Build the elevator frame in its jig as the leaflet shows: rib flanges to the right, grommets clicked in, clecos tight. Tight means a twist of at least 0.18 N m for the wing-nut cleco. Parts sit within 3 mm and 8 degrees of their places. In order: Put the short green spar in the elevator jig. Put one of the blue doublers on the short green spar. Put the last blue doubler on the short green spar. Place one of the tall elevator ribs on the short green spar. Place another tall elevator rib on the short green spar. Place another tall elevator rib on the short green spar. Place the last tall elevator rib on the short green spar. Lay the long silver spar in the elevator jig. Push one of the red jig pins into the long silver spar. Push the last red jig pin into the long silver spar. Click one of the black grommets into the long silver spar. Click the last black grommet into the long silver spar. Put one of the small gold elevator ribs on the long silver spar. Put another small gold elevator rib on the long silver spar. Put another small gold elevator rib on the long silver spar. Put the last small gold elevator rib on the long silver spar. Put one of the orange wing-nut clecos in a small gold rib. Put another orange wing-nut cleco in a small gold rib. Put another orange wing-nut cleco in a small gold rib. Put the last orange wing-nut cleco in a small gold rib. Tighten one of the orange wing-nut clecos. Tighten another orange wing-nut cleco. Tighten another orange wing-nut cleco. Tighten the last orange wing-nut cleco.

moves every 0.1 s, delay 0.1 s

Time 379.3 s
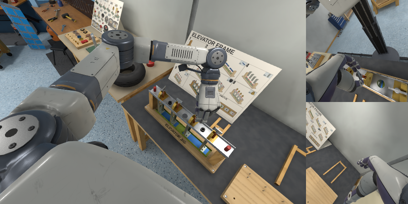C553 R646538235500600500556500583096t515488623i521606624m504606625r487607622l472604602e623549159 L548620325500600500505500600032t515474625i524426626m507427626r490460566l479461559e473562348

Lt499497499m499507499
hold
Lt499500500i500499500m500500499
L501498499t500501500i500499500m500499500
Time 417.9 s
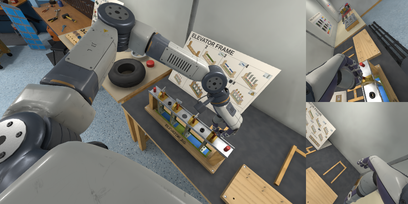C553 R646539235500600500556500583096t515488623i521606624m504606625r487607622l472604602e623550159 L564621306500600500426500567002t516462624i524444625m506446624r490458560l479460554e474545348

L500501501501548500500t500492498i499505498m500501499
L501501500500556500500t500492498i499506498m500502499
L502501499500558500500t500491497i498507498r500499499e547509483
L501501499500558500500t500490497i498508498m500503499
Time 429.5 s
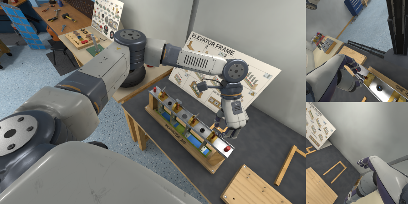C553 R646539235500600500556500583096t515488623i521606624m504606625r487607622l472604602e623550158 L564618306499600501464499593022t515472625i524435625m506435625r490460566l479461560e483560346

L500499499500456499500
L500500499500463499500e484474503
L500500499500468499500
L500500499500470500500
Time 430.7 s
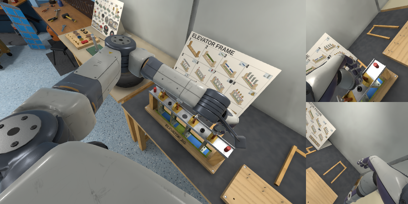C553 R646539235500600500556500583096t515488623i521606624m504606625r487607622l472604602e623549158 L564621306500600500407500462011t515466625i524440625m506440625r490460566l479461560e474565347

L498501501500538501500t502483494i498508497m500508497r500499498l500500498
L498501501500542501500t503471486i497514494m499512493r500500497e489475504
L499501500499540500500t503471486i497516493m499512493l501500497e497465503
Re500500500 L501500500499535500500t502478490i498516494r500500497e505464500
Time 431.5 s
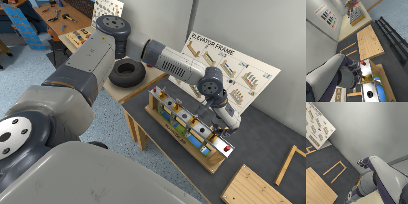C553 R646539235500600500556500583096t515488623i521606624m504606625r487607622l472604602e623550159 L564622306500600501420499559000t516459622i522443625m506447623r491460560l479460555e471553349

L501500499499542500500t500483493i499512495m500507496l500500498
L501500499500549500500t499485494i498511496m500506497r499499498l500499498
L501500499500553500500t499486495i498510496e542513486
L501500499500554501500t498488496i498509497m499505498l500499499
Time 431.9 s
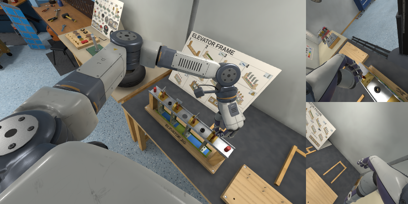C553 R646539235500600500556500583096t515488623i521606624m504606625r487607622l472604602e623549158 L564622306500600500471500596000t516459623i523443625m506446623r490460558l479460552e479561346

L500500499500554501500t498489496i499509497r500499499l500499499e549500479
L500501499500554501500t498491496i499508497m499504498
L500501500501554500500t498492497i499507497m500503498r500499499l500499499e543496476
L500501500501554500500t498494498i499505498
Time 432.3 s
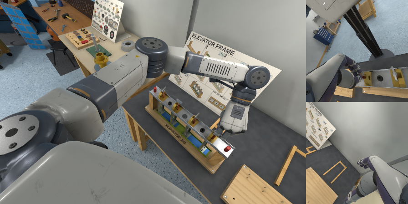C553 R646539235500600500556500583096t515488623i521606624m504606625r487607622l472604602e623549158 L564622306500600499548500588000t516460623i524444625m506446624r490459557l478459551e499563338

L500500500501554501500t499497499i500502499m500501499e532491477
L500500500501552501500t500501500i500499500m500499500l500501500
L500500500501536501500t500502500i500497500m500497500r500501501
L500501501502516501500t500504500i500496500m500495500
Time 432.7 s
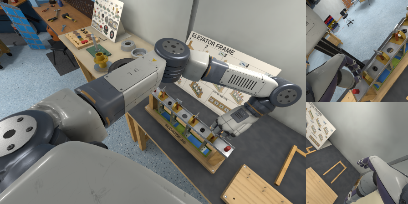C553 R646539235500600500556500583096t515488623i521606624m504606625r487607622l472604602e623549159 L564621306500600499595500532002t516461623i524442625m506446624r490458556l478459551e512559330

L500501501t499509500i500493500m500491501r500502503l501501502
Lt499511500i500492500m500492501r500501506l501501505
Lt499508501i500496500m500494501r500500504
L500499500500498500500t500503501r500500503
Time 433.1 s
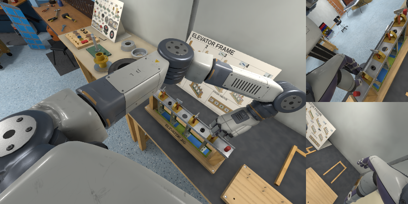C553 R646539235500600500556500583096t515488623i521606624m504606625r487607622l472604602e624549158 L564621306499600500597500525020t515470623i524434625m506437624r490460561l478460554e514559328

L500494500500482499500t500500501r500500502l500500502e492497507
L500488500500460499500r500500502e482498515
L499489501500448499500r500500502l500500502e474502521
L499496501499445500500r500500502e465504524
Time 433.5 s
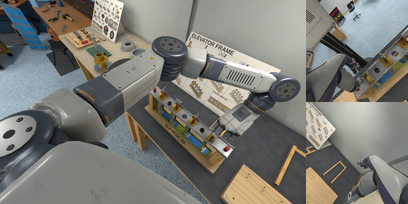C553 R646540235500600500556500583096t515488623i521606624m504606625r487607622l472604602e623550158 L564619306500600501581499559022t515472625i524434625m506435625r490460563l478460557e510559331

L499500501499444500500r500500502l500500502e461505525
L500499501499445500500
L500499500500445499500e452503523
L500500500500445499500l501501501e452497520
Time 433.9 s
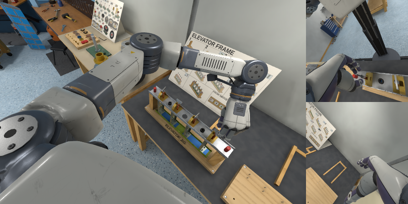C553 R646539235500600500556500583096t515488623i521606624m504606625r487607622l472604602e623549158 L564618306499600501513499599022t515472625i524434625m506435625r490460566l478460559e495560340

L499500500500446499500
L499499500500447499500e461484512
Re499500499 L500499499499453499500e470472508
L500500499499461499500
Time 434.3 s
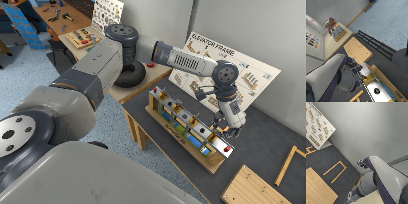C553 R646540235500600500556500583096t515488623i521606624m504606625r487607622l472604602e623550158 L564619306499600501439498580022t515472625i524434625m506435625r490460566l479461560e477558347

L500500500500466499500e491468500
L500500500500468499500
L500500499500469500500e499480498
L499500498499469500500e497505501
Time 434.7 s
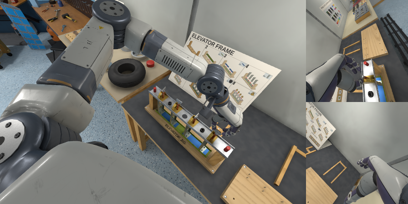C553 R646539235500600500556500583096t515488623i521606624m504606625r487607622l472604602e623550158 L564618306499600501409499541022t515472625i524434625m506435625r490460566l479461560e472543348

L499500499499469500500t500497500i500501501m500501501e493527504
Re501501501 L500505501500463500500t500494500i500504501m500504501e497550503
L501512502501454500500i500505500e508562498
L502510502500469499500t500495500i500507500m500506500
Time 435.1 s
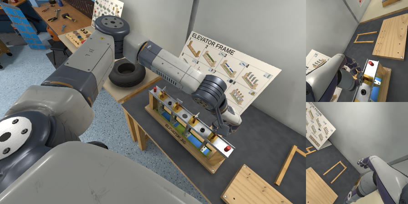C553 R646539235500600500556500583096t515488623i521606624m504606625r487607622l472604602e624549158 L564619306499600499400499491016t515468625i524436626m506437626r490460566l479461560e471553349

L502505500500499499500t500495500i500507500m500506500
L500502500501523500500t500494498i499504499m500504498l500500499
L499501499501534500500t501486495i498507497m500507497r500499498l500500498e492476503
L499501500500537500500t501486495i498507497m500505497r500500497l501500497e497467503
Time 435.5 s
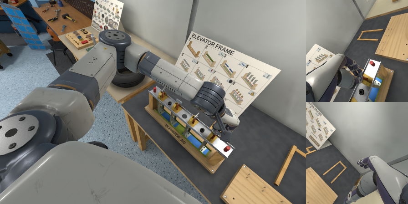C553 R646540235500600500556500583096t515488623i521606624m504606625r487607622l472604602e623550158 L564622306500600500400500495006t515464624i524441626m506444625r490460566l479461559e470562349

Re500501500 L500500501500536500500t501486496i499510497m500505498r500500497e502471500
L501500501500534500500t501488496i499510497m500505498r500500497l501500497
L501500501500533500500t501487495i498511496r500500497
L501500500499533500500t501486495i498511496m500507497r500500497l500500498
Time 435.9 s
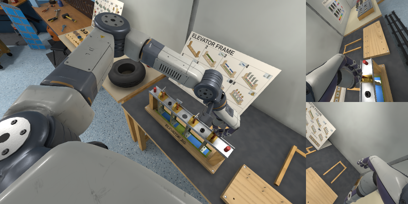C553 R646539235500600500556500583096t515488623i521606624m504606625r487607622l472604602e623550158 L564622306499600501411499545000t515460623i524443626m506446624r490460562l479461556e470551349

L500501500499537500500t501488496i498509497m500506498r500500497l500500498
L500501500500542500500t501490497i499508498m499505498l500500498
L501501500500546500500t500493497i499505498m499503498r500499498l500499498e528519492
L501501499500552501500t500495499i499504499m500501499r500499498
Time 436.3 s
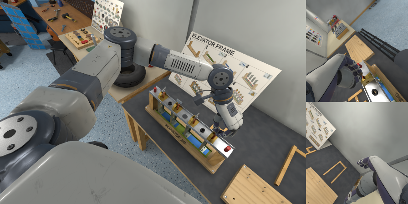C553 R646539235500600500556500583096t515488623i521606624m504606625r487607622l472604602e624549158 L564622306500600501449499586000t516460624i524443626m506447624r491460559l479461553e475559348

L501501499500557501500t500497499i499503499l500499499e546507483
L501501500500559500500t499498499r499498499l500499500
L500501500500559500500t499499499i500503499m500499500r499498501e549497476
L500501500501559501500r499499502l500500501
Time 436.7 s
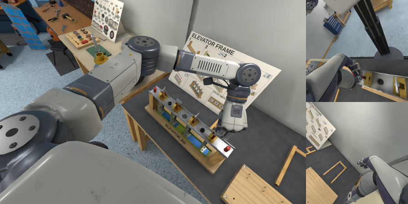C553 R646539235500600500556500583096t515488623i521606624m504606625r487607622l472604602e623549158 L564621306501600499528500596002t516461624i524443626m506447624r490458557l479460552e493563341

L500501500502559501500t499499500i500501499m500499500r500500501
L500501500502559500500t500499500i499500500m500501500r500501499e534490476
L501500501501552500500t500501500i499498500m500499500l500500499
L501500501501531501500t500503500i500497500m500497500
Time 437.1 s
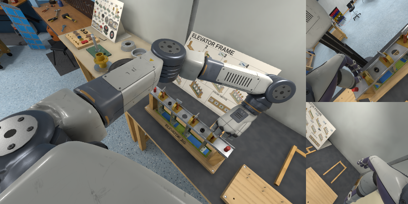C553 R646539235500600500556500583096t515488623i521606624m504606625r487607622l472604602e623549158 L564621306501600499591499542003t517462624i524441626m506446624r490458558l478460553e510561331

L500501501t499507500i500494500m500493501r501500500l501500500
Lt499510500i500493499m500491501r500502503l500500502
Lt499508500r500501506l501502503
L500500500501500500500t499504500i500498499m500495500l500501505
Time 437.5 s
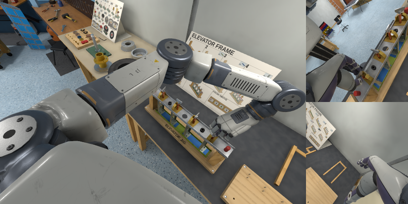C553 R646539235500600500556500583096t515488623i521606624m504606625r487607622l472604602e623549158 L564622306500600499597500526019t516470624i524434626m506438624r490460559l478460554e513559328

Li500501500m500498501r500500504
L500495500501483500500t500499500
L500489500501460500500r500500502l501500502e483499514
L500489501500445500500e474499521
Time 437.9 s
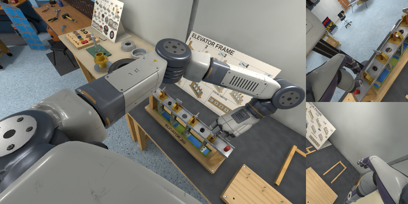C553 R646539235500600500556500583096t515488623i521606624m504606625r487607622l472604602e623549159 L564620306500600501591500542022t515472624i524434625m506435625r490460564l478461558e512560329

L500494501500441500500e464502525
L499499501500440500500r500500501l500500501e456505527
L499500500499441500500
L500499500499442499500e448500524
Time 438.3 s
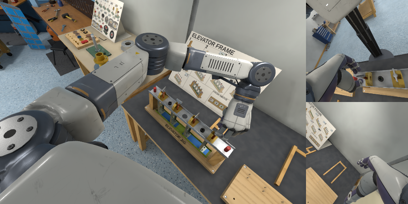C553 R646539235500600500556500583096t515488623i521606624m504606625r487607622l472604602e623549158 L564618306499600502528499596022t515472624i523434625m506435626r490460566l479461559e499560338

L500499500500441499500
L500499500500444499500
L500500500499449499500e463479511
L500500500499454499500
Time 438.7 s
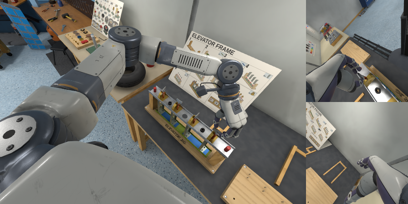C553 R646539235500600500556500583096t515488623i521606624m504606625r487607622l472604602e624549158 L564618306498600501448499586022t515472624i523434625m506435626r490460566l479461560e479558347

L500499499500461499500e483467503
L500499498500467499500
L500499499500470499500
L499501499500470500500e497498500
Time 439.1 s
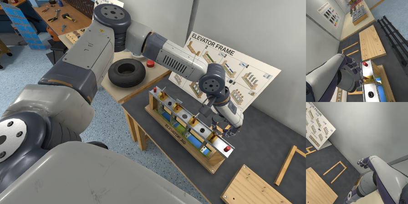C553 R646539235500600500556500583096t515488623i521606624m504606625r487607622l472604602e623550158 L564618306499600500411499545022t515472624i523435625m506435626r490460566l479461560e472546348

L499501499500468500500e494524503
Re500500500 L500501501500465500500e495542503
L501500502501462499500t500496500i500505500m500506500e503548499
L501507501501455500500
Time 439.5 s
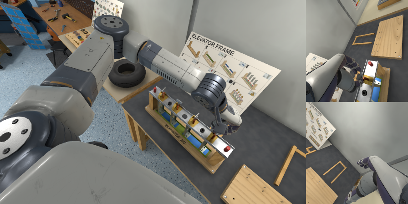C553 R646540235500600500556500583096t515488623i521606624m504606625r487607622l472604602e623549158 L564619306499600499400499499021t515471624i524435625m506435626r490460566l479461560e470552349

L501512500501452500500i500505500m500506500
L502509499501476499500t500497501i501500500m500505500
L501504499501508500500t500497500i500499500
L499502501500531501500t500496500
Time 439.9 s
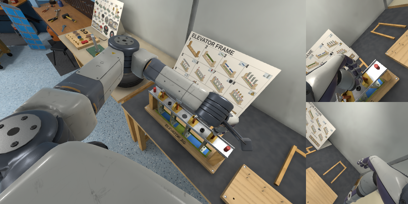C553 R646540235500600500556500583096t515488623i521606624m504606625r487607622l472604602e623549159 L564622306500600500410500456011t515467625i524439625m506443626r490460566l479461560e476565347

L498501501500543501500t500497499i499503500m500502499e480479506
L498500501500543500500t501486496i499509498m499507497r500499498l500500498e485473505
L500500500499537500500t502476490i498516495m499512494r500500497e495470503
L501501500499534500500t503472487i497519493m499513493l501500497e503467499
